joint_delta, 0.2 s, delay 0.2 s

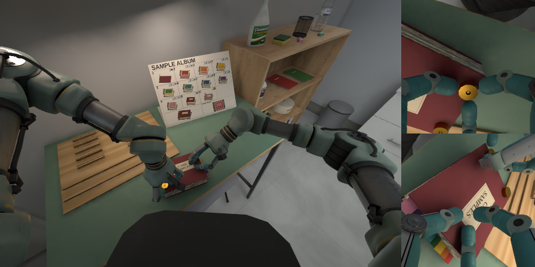R joints 70 28 -86 93 -81 68 156, 427 43 65, -33 70 -64, 64 66 39, 16, tips 0 -15 146, 14 8 147, -14 9 147. L joints 105 31 -125 135 -121 73 -103, 338 139 49, -1 0 -100, -99 10 1, 26, tips 0 22 132, 18 -11 132, -18 -9 132. Torso joints 411. Base. Camera 105 5 567, 68 4 -73, 5 -100 0

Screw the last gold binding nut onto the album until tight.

R501504499500499503497507t500491504i500500500m499499500 L506501503502508502496506t500502501i503498500m496497500 B500500500
